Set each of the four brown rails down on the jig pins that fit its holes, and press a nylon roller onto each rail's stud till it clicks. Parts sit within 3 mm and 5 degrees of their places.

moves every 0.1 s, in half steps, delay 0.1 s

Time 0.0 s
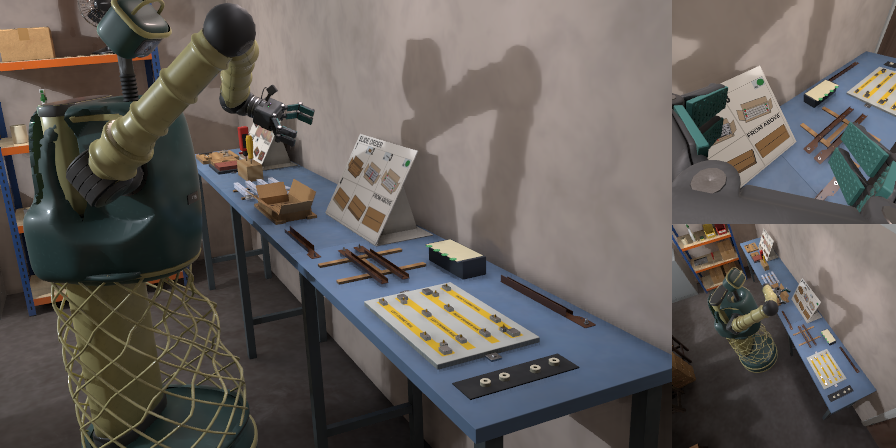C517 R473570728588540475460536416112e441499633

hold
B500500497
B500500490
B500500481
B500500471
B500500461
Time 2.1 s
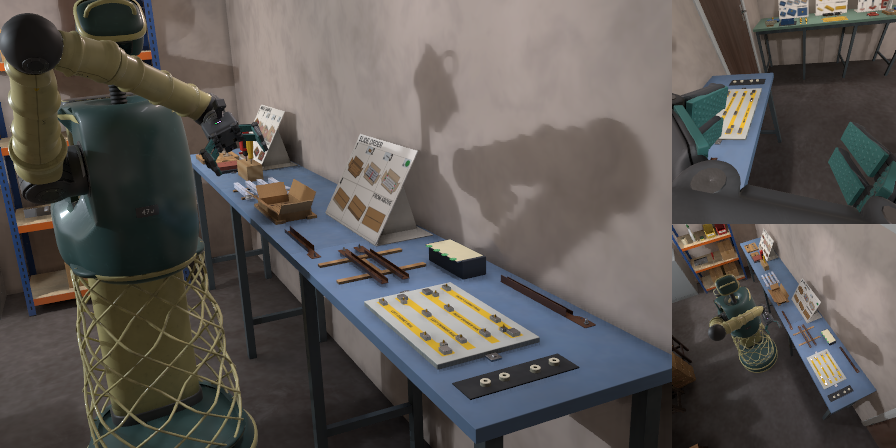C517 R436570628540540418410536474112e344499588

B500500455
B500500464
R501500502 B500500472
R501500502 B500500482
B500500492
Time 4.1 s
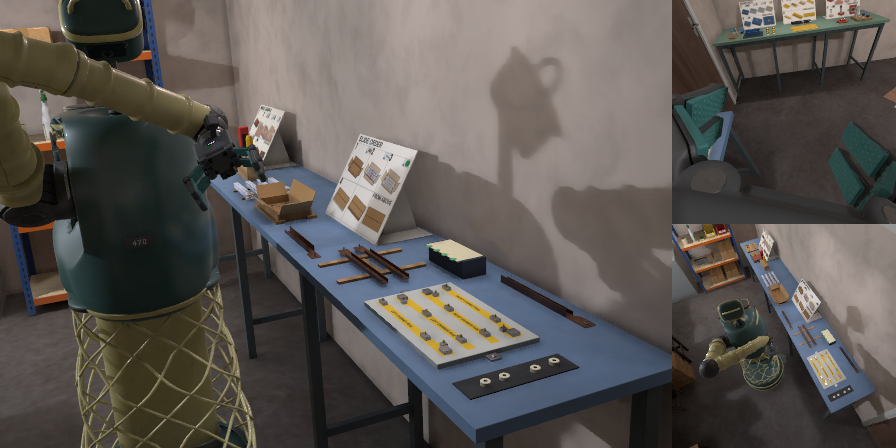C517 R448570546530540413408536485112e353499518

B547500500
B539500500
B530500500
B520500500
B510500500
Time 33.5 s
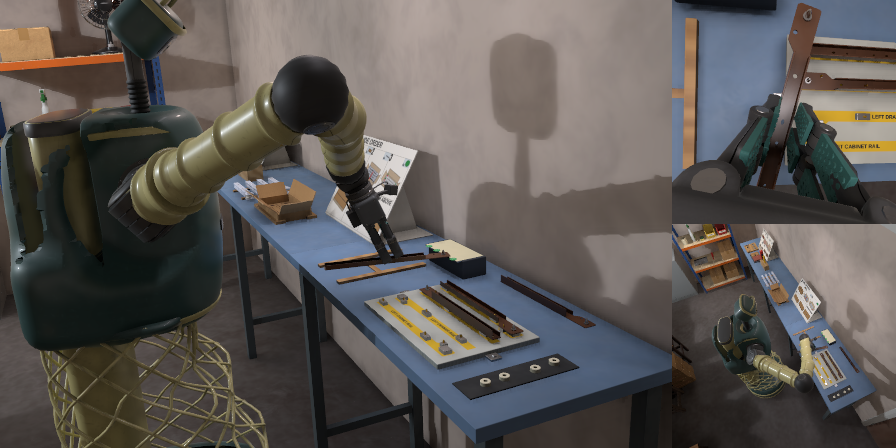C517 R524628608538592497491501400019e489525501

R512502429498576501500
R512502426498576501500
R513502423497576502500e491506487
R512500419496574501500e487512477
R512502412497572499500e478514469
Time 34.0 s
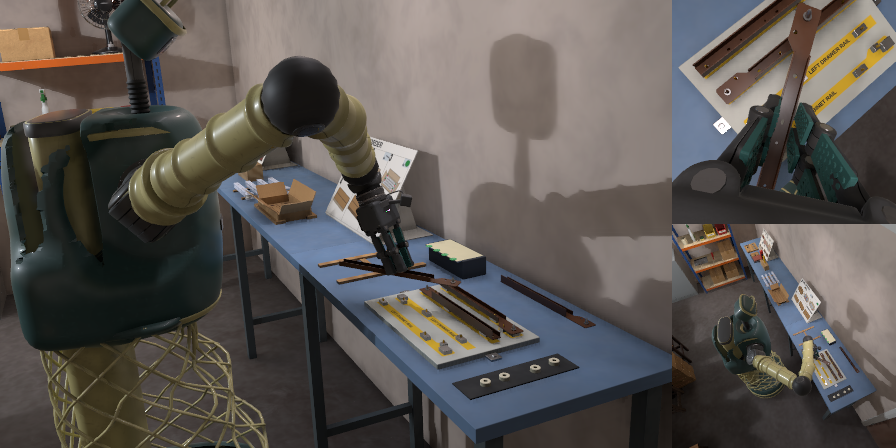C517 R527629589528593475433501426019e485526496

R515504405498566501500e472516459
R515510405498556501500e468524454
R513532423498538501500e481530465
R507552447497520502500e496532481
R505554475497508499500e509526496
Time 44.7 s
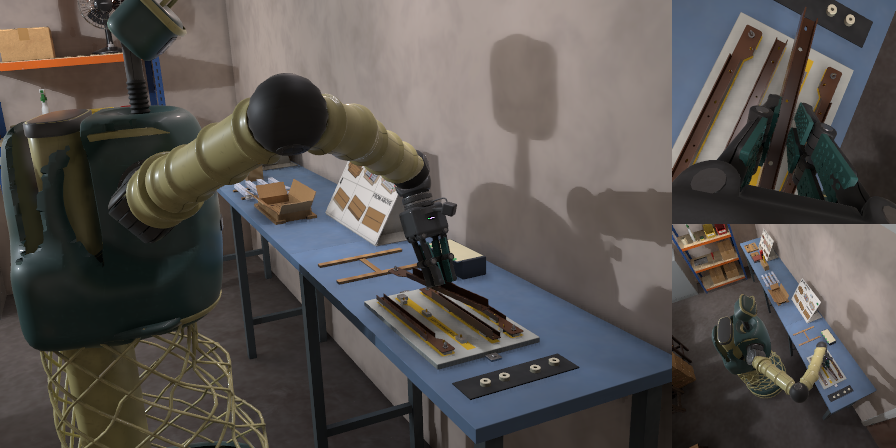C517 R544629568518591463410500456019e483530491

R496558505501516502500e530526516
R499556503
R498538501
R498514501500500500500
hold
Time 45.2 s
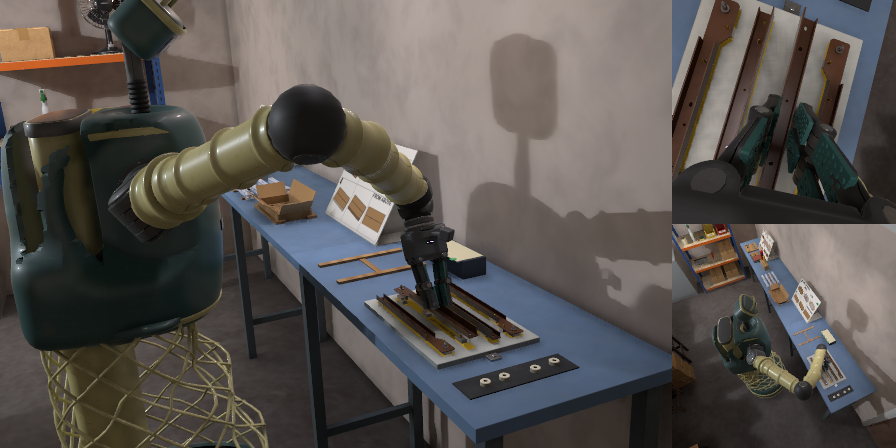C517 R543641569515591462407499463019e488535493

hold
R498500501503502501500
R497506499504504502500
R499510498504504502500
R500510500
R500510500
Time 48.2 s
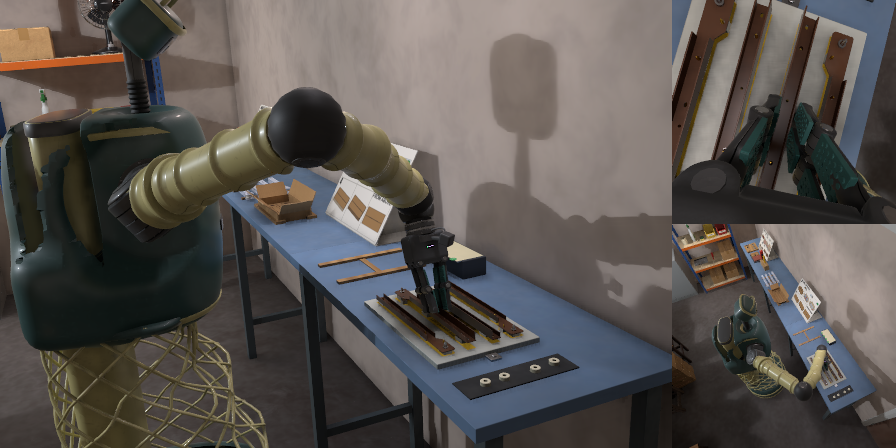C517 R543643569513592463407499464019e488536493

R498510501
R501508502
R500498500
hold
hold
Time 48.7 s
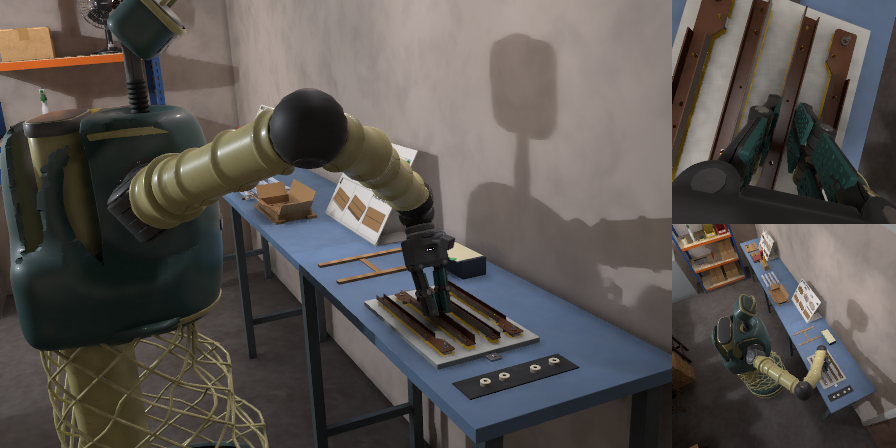C517 R543644569514592463407499464019e488537493

hold
hold
hold
R499500503500500500515
R501494502500500500514
R507466495
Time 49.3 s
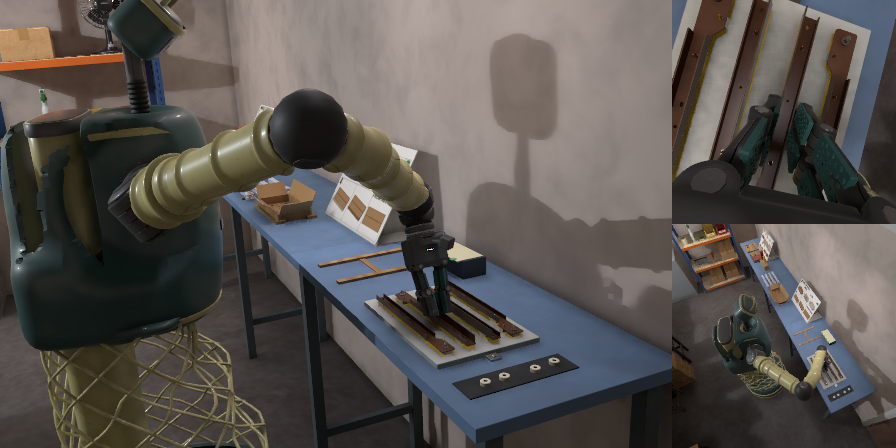C517 R543644569514592464407500464032e488536493

R514438485500496500500
R537440462500486500500
R565458439500472500500
R585480422501458502500
R592494415501448502500
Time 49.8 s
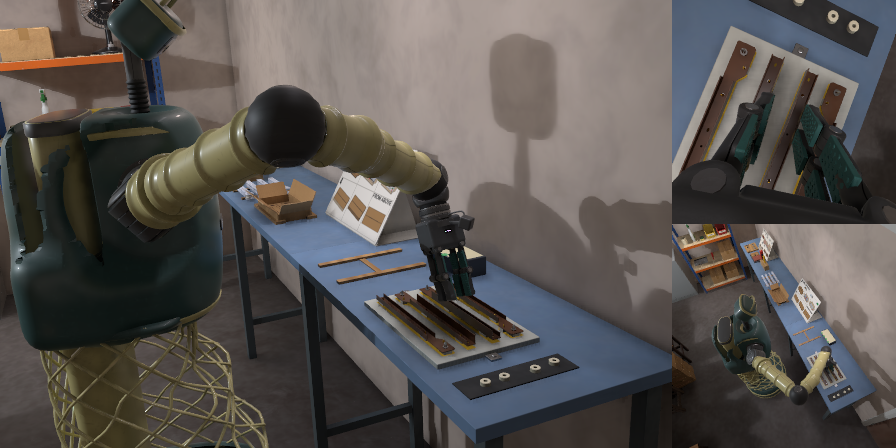C517 R559632554521593469419499442033e478536484

R594500414502440499500
R594500414502436499500
R594500414502438499500e468544461
R592502415500444500500e481540472
R583512423499454498500
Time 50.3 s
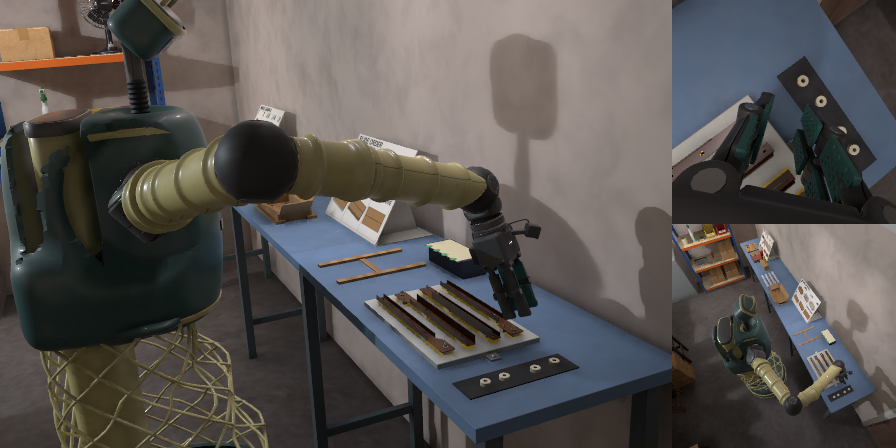C517 R583632532532594484458499409033e470546473

R566522437501468497500
R540538460501482497500
R519546482
R507532495499498498500
hold
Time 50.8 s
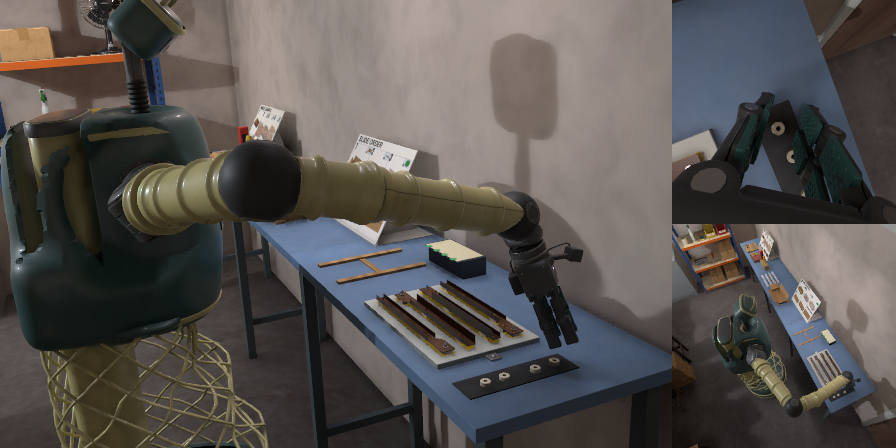C517 R593641522534593490473500404033e472551473

hold
hold
hold
R499502503
hold
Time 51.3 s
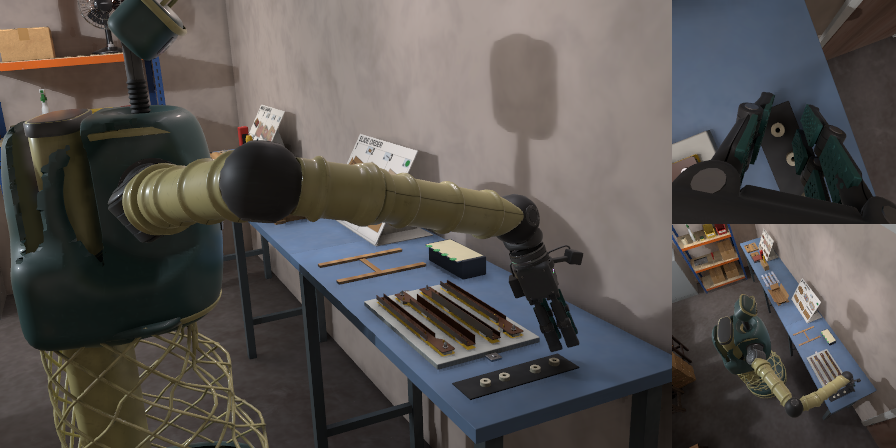C517 R593641522535593490473500404033e472551473

hold
hold
R498520501
R500538500
R500540500
R500530500
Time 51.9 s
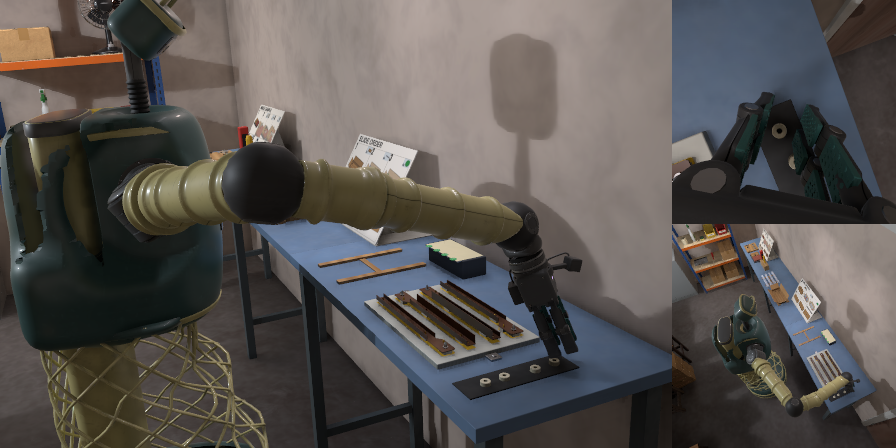C517 R593648522535593490473500404033e473552474

R498516501
hold
hold
R499498503500500500467
hold
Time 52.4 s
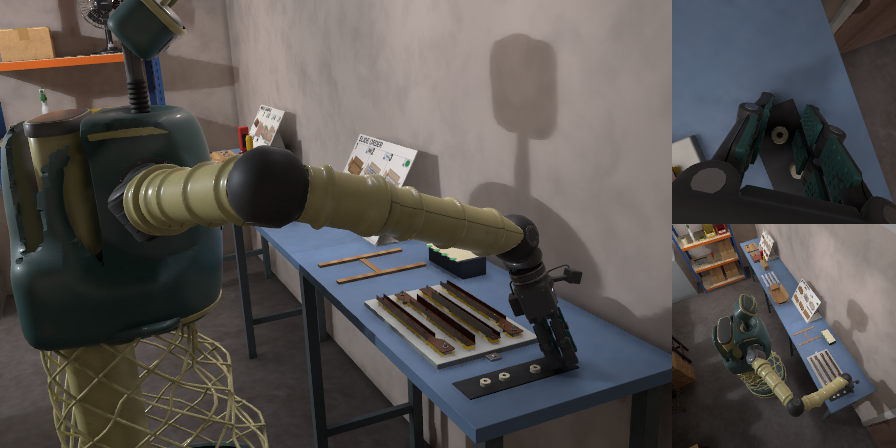C517 R593650522535593490473500404032e474553474

hold
hold
hold
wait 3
R497498499
hold
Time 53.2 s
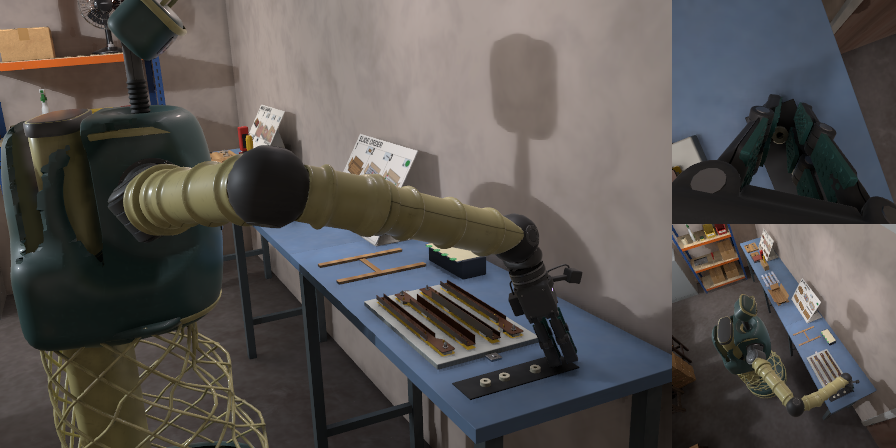C517 R593650522535593490473500404018e474553474

R500498500
hold
hold
R498470504
R496442508
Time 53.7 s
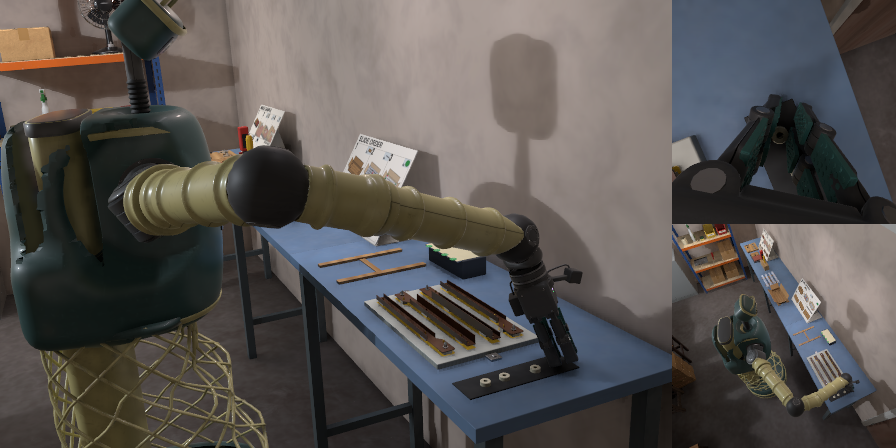C517 R593649522535593490473500404018e473552473

R488430525500496500500
R481438547500494500500
R471460578500492500500
R462484599498492501500
R462500597498492501500
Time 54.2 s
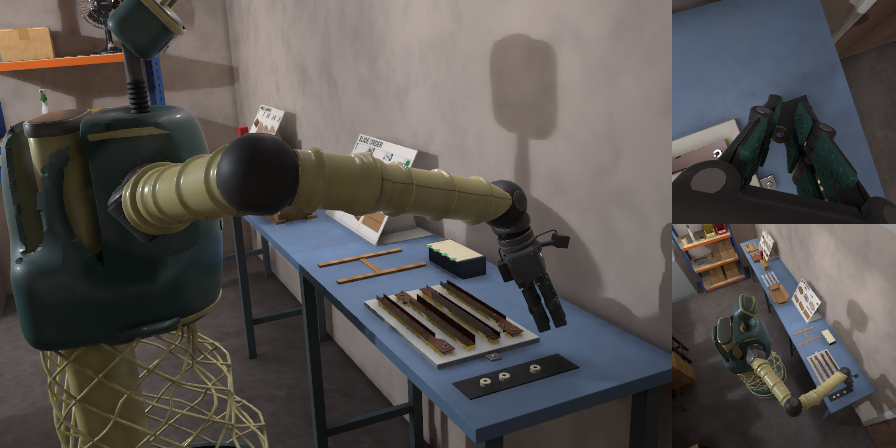C517 R586635538536593492478500402018e472546475

R467510579501494502500
R478526549e517506510
R490534524
R496526508
hold
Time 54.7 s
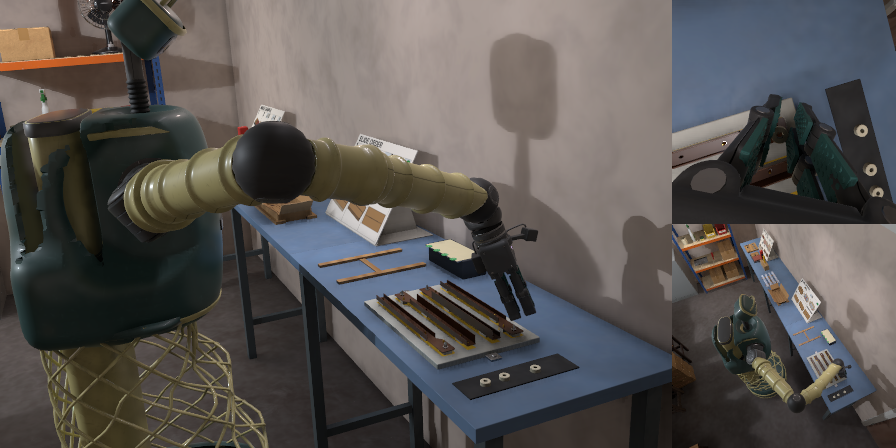C517 R581641550535593493481500402018e477546478

hold
hold
hold
R502504499
R500508500
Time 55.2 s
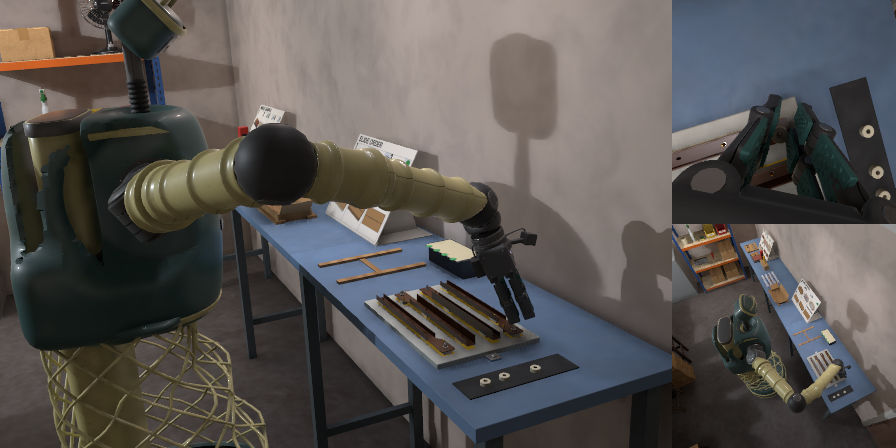C517 R581641550535593493481500402018e477546478

R500510500
R498510501
R498510501
R498510501
R501510502
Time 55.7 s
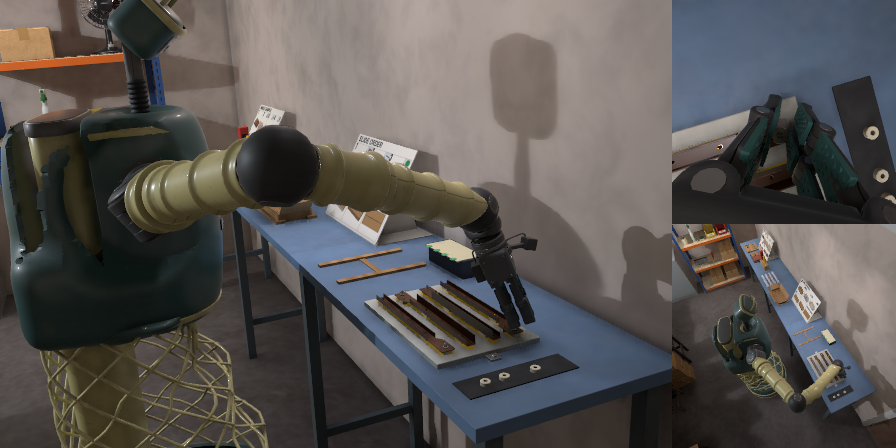C517 R581644550535593493481500402018e477547478

R501510502
R498510501
hold
hold
R498504501500500500500
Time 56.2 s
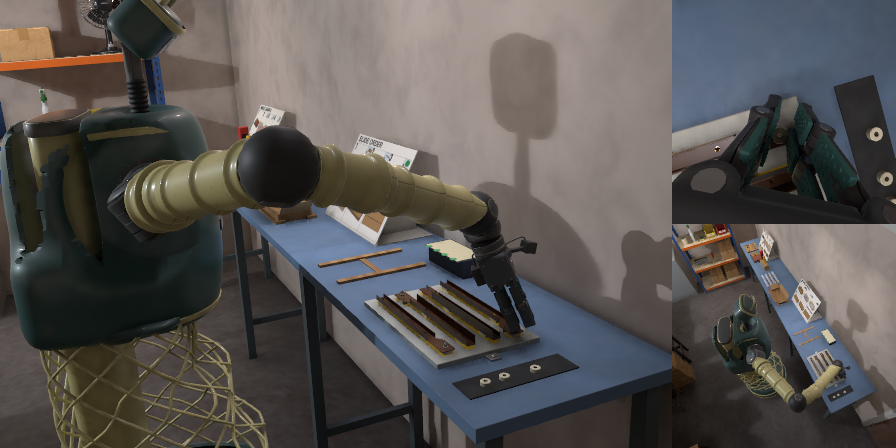C517 R581645550536593493481500402018e478547478

R499500503500500500514
R499498503500500500511
hold
hold
R500492500500500500504
R497466492
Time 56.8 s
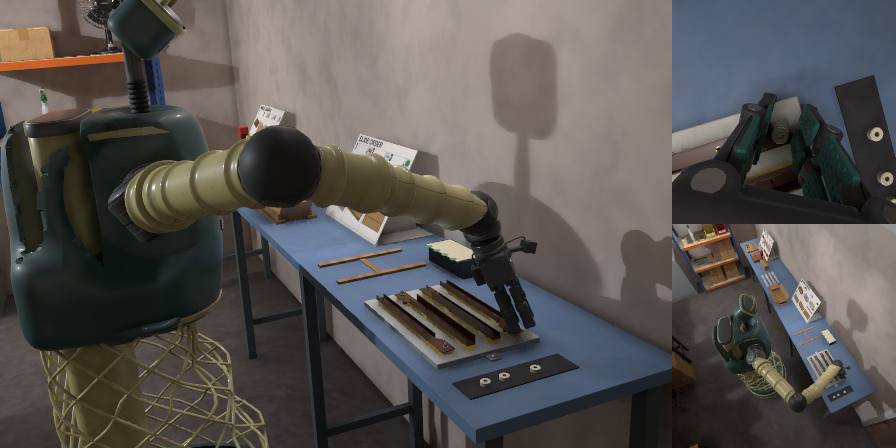C517 R581644550536593493481500402030e478547478

R492438481500502500500
R480438450500506500500
R471454418500510500500
R460478389501516502500
R455496375499520503500
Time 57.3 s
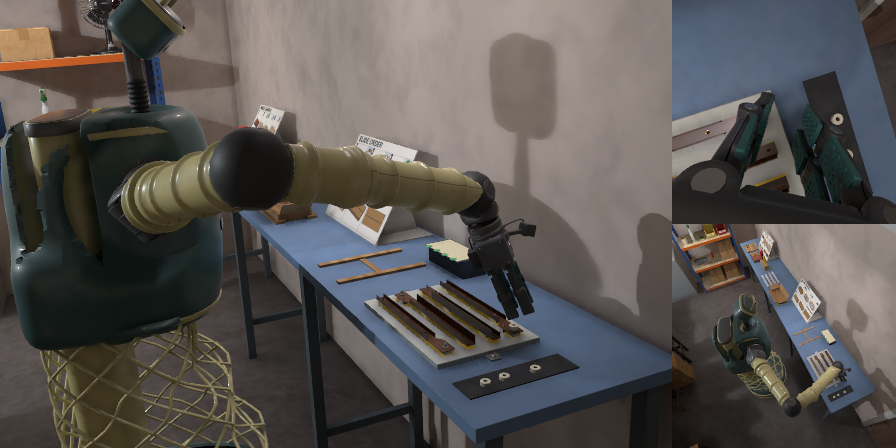C517 R577632536536593491476500403033e462550467

R458512386499518503500
R466522409498512501500
R480538443498508501500
R489548474
R496532491
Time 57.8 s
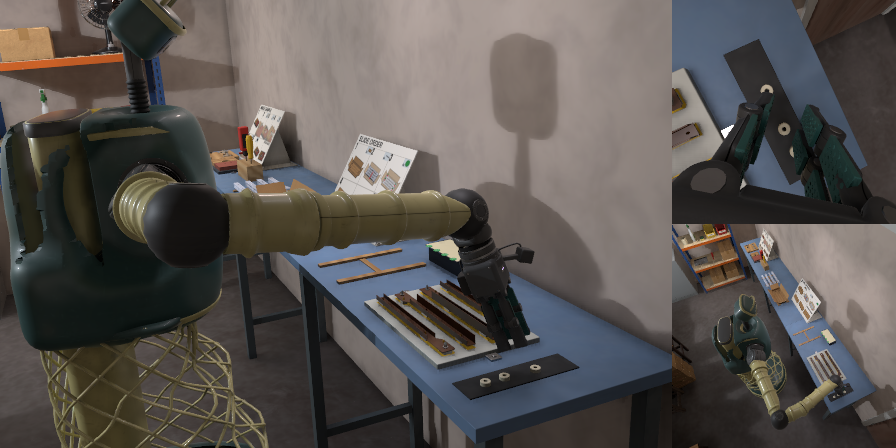C517 R568638512533594488464501407033e448561458

hold
hold
hold
R498520501
R497540499
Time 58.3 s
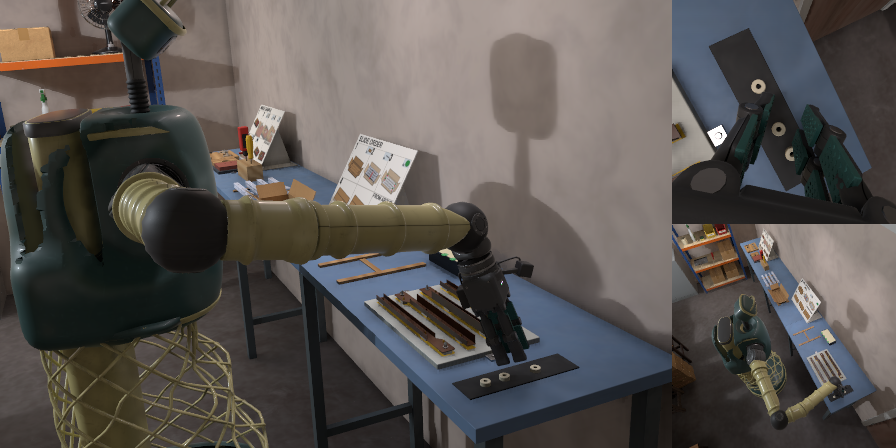C517 R568642511533594487464500407033e448562458

R499542498499500498500
R500530500
R498516501
hold
hold
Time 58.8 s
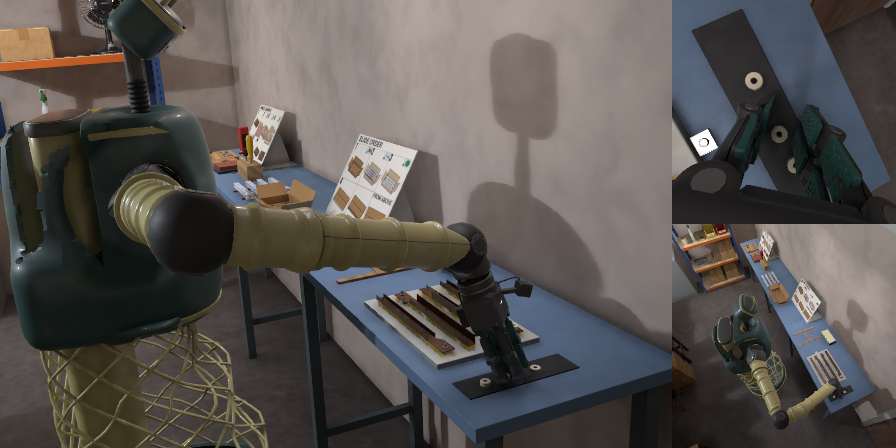C517 R567649511533593487464500407033e449563458

R499498503500500500467
hold
hold
hold
hold
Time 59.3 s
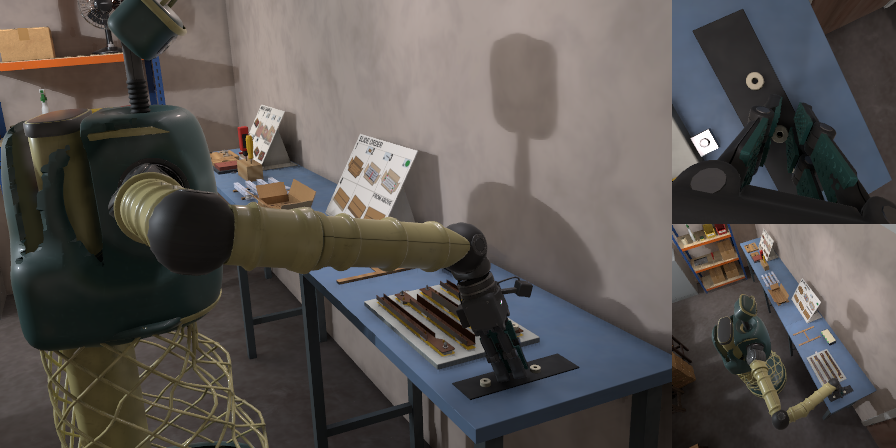C517 R567649511533593487464500407017e449563458

hold
R498468501500502500500e492508496
R495440506500504500500e487502495
R479432522500510500500
R461438542500518500500
R437460567498526501500
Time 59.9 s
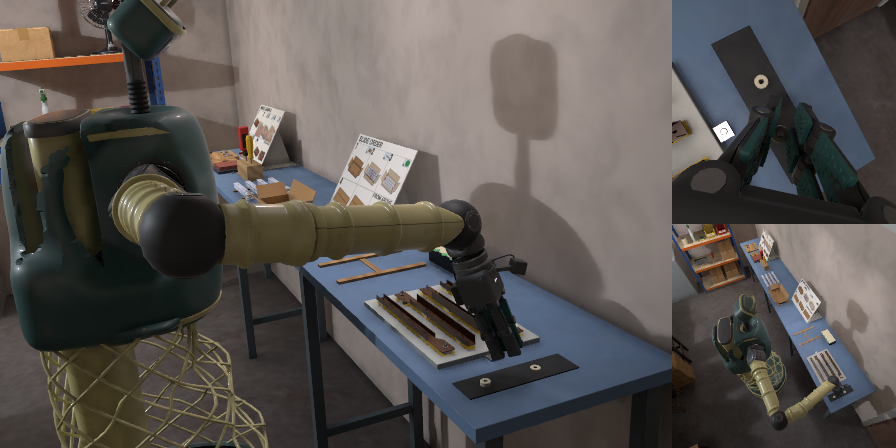C517 R561635517533593484454501411017e446563457

R421484583499532503500
R423502579499528503500
R436512566501520502500
R457526544501512502500
R477536523
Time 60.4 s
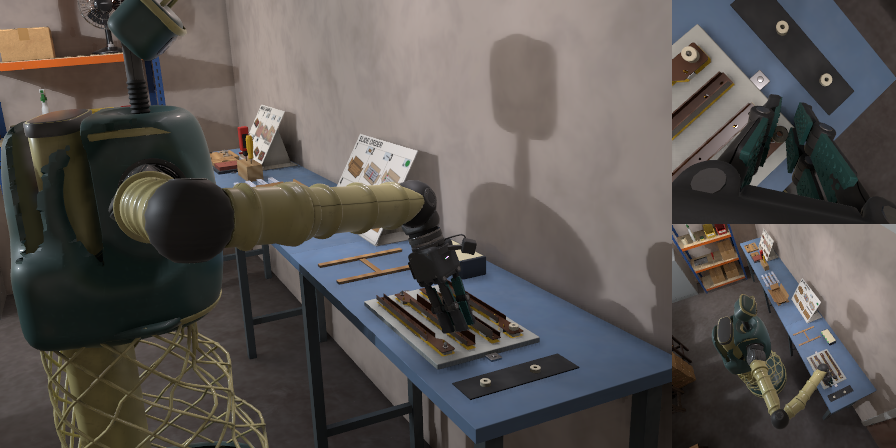C517 R545638534529593478438500421017e450558459

R492526510
hold
hold
hold
hold
R498504501
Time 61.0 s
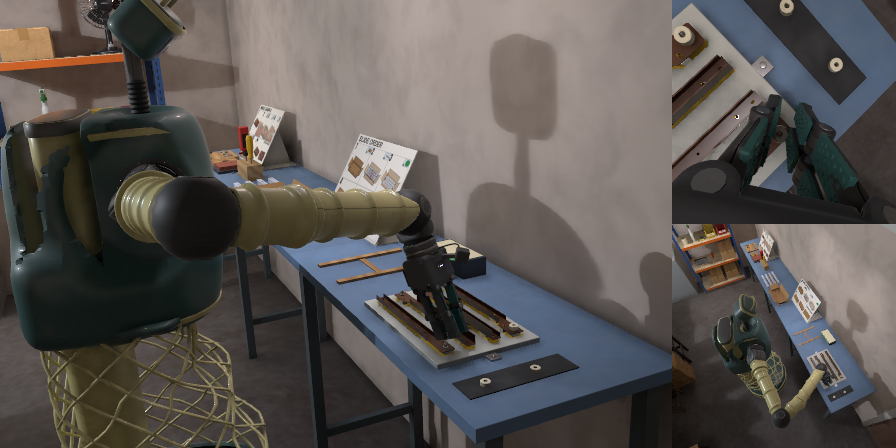C517 R545640535528593478438500421017e451558459

R498508501
R498510501
R498512501
R498512501
R500510500
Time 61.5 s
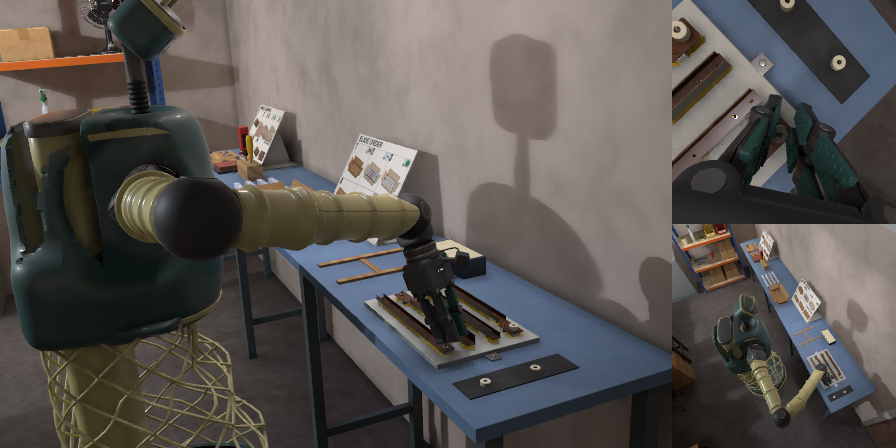C517 R545643535528593478438500421017e451559460

R500508500
R498510501
R498510501
hold
hold
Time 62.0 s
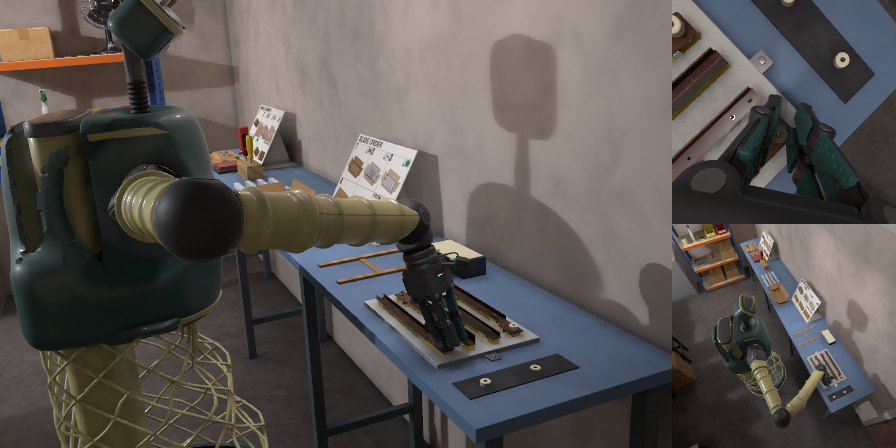C517 R545644534529593478438500421017e452559460

R498504501
R498500501500500500515
R498498501500500500511
hold
hold
R500494500500500500504
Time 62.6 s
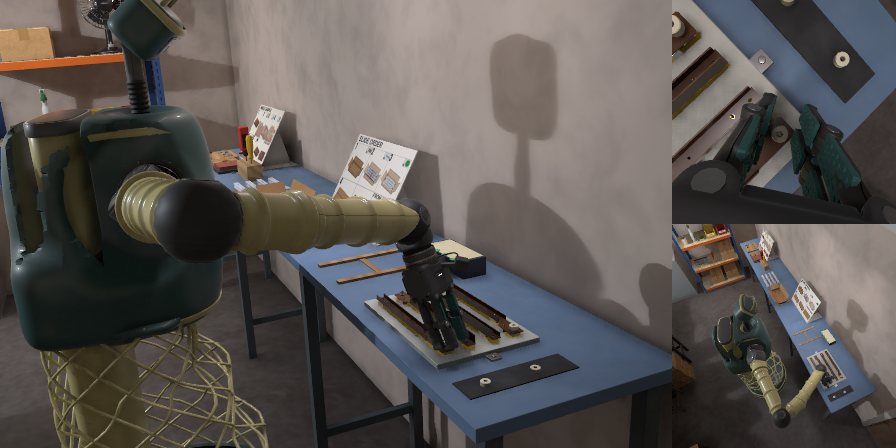C517 R544644535529593478438501421029e451559459

R502470496
R506446488500498500500
R517440469500492500500
R529450446500486500500
R540472421498478501500
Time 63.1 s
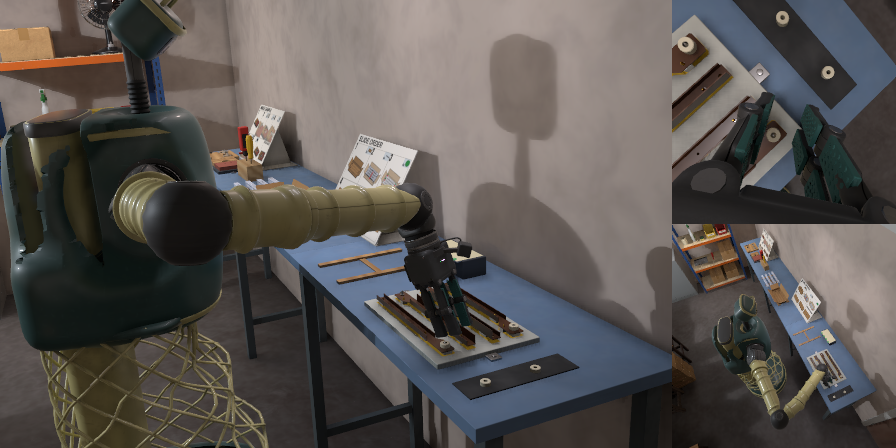C517 R547634529530593480442501419033e445562456

R549494408498472501500
R544512416500476500500
R532526437500482500500
R518538463497490499500
R509542484
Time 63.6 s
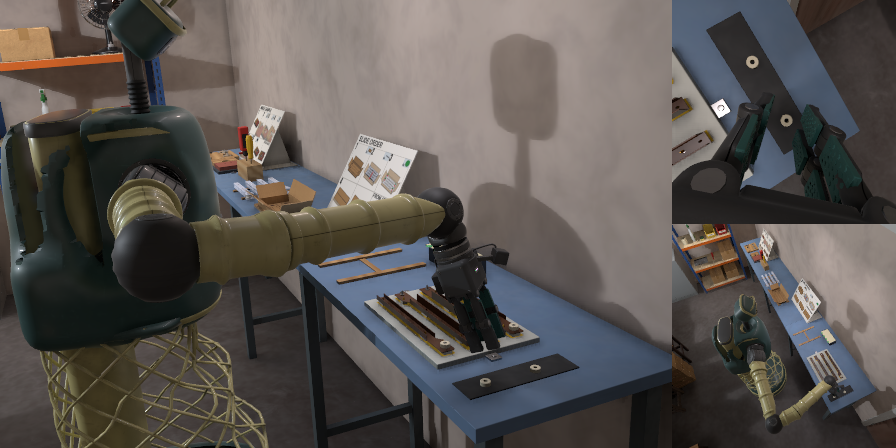C517 R558635508532594486459500409033e438570453

R502528499
hold
hold
hold
R499520498502498499500
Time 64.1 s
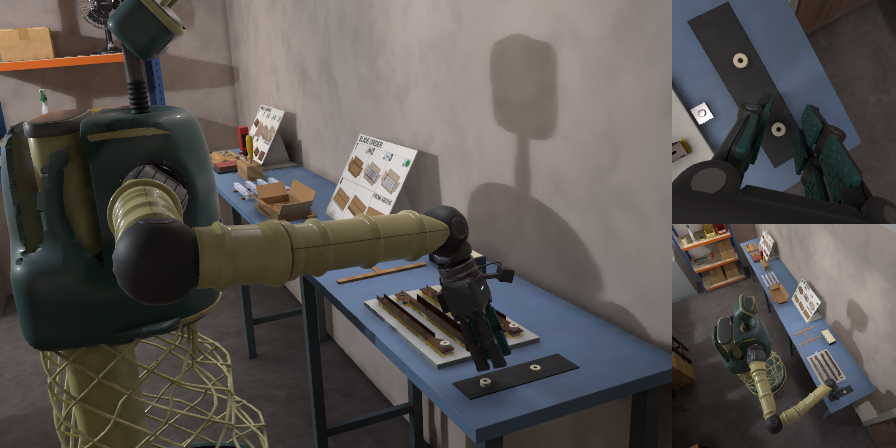C517 R558640507532594485460500409033e438570453

R499540498
R499542498
R500532500
R499516503
R498502504
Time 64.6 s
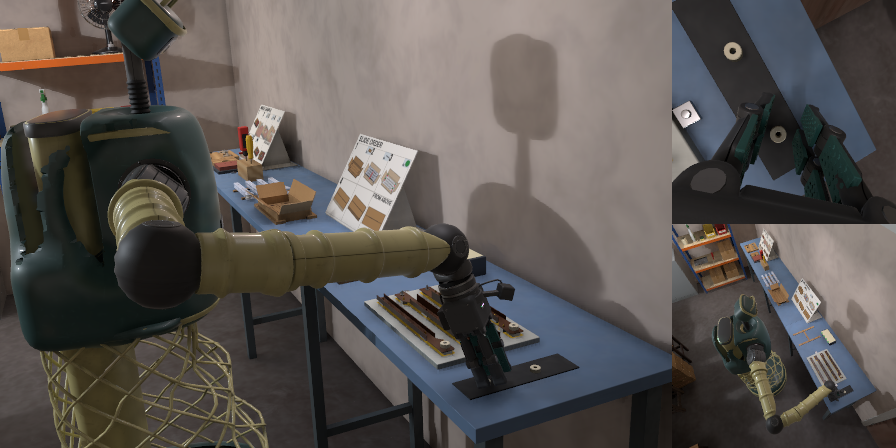C517 R558649507533594486460500408033e439571453

hold
R498498501500500500467
hold
hold
hold
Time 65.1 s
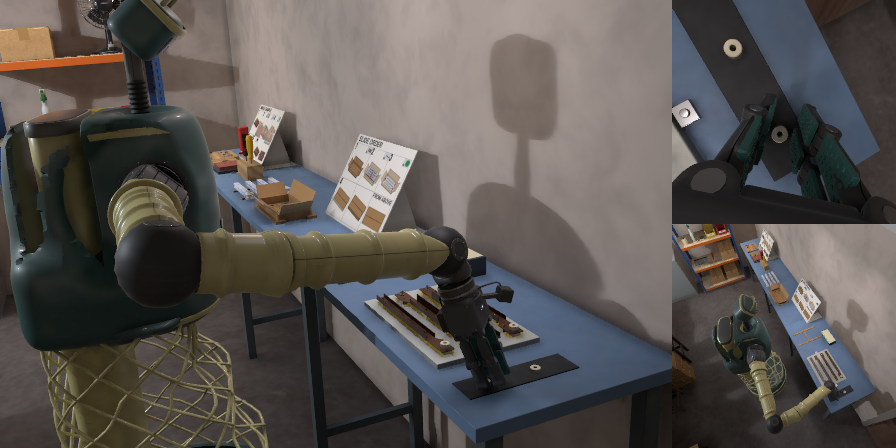C517 R558649507533594486460500408017e439571453

hold
hold
hold
R499470503
R498442508
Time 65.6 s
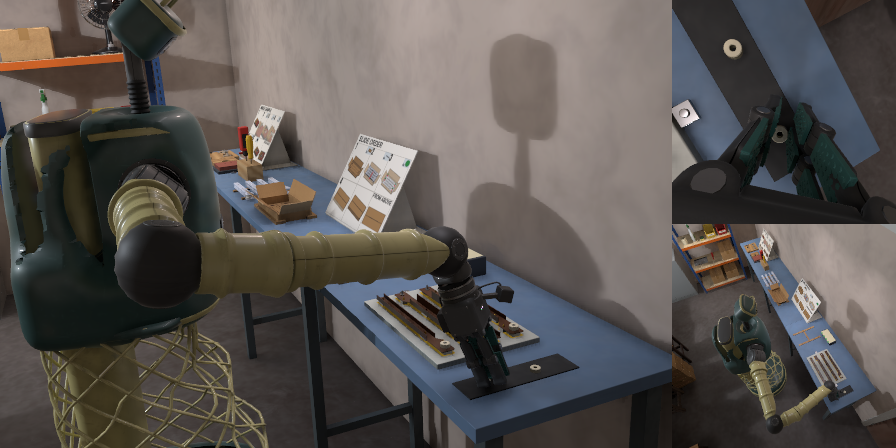C517 R558645507533593487460501408017e438571453

R496430529500496500500
R493438553500494500500
R490458587498492501500
R488482613498490501500e554448526
R485496627500486500500e562446533
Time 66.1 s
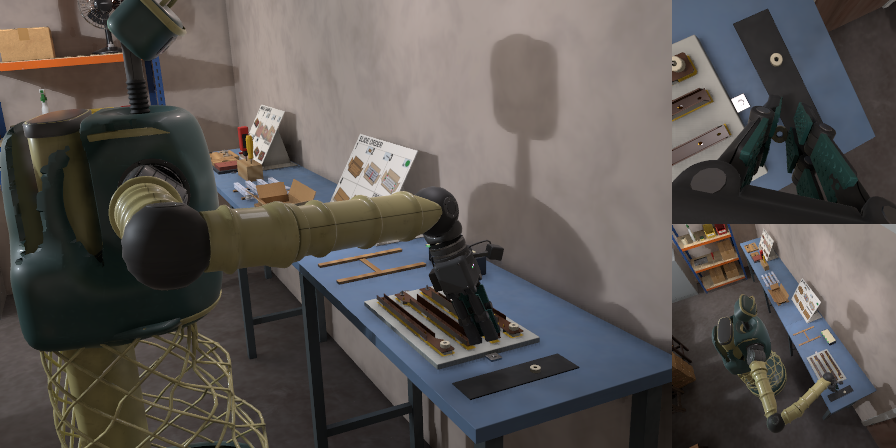C517 R556634525533593487466500406017e445562456

R484500632503482501500e566444540
R481498632501482502500
R483500631501482502500
R484500632502480499500
R484500632502480499500
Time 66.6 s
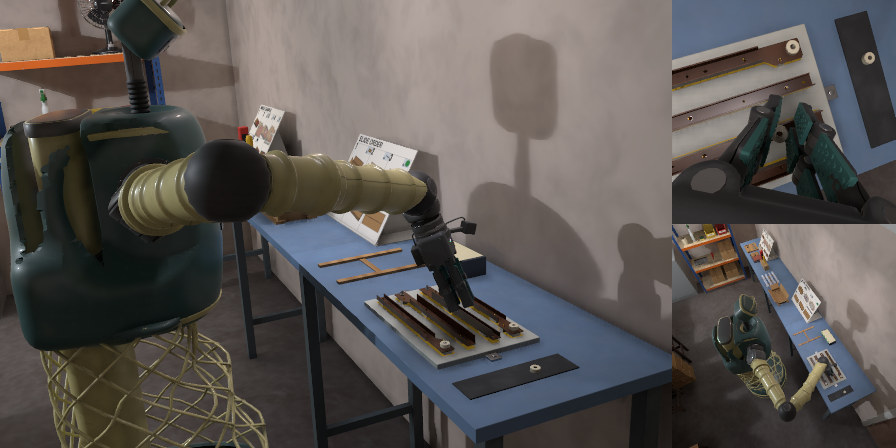C517 R551634564535593494484499401017e465545470

R483498631503482501500
R484498632501482502500e580458581
R483500631501484502500e579464587
R484502625502488499500e573470585
R486506607502492499500
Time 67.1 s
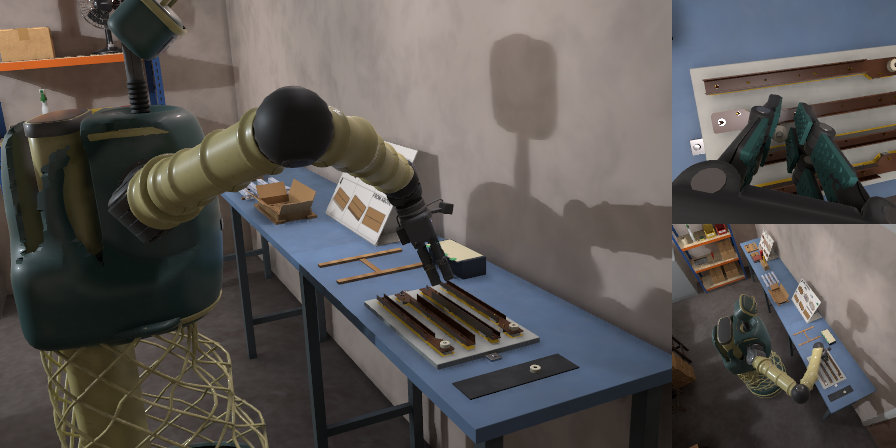C517 R547634596535594498497499400017e487533493

R490514584503494501500
R495526552503496501500
R499530523
R499522506
hold
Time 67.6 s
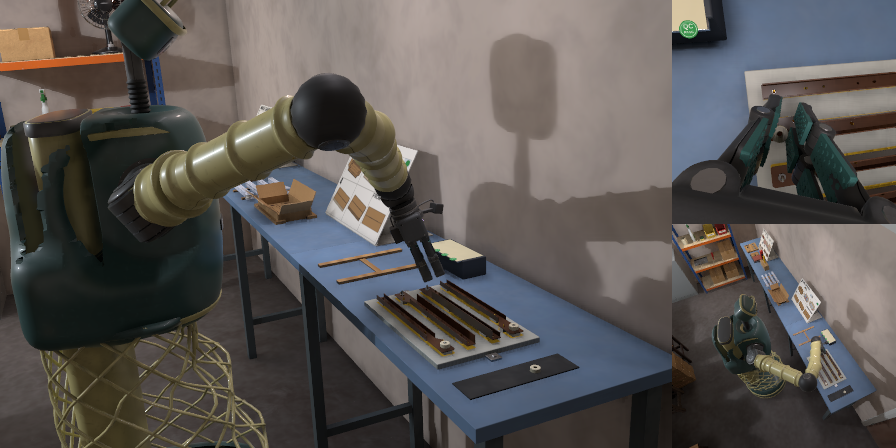C517 R546640609535594500500500400017e496533504

hold
hold
hold
R501504502
R501508502
R499512503
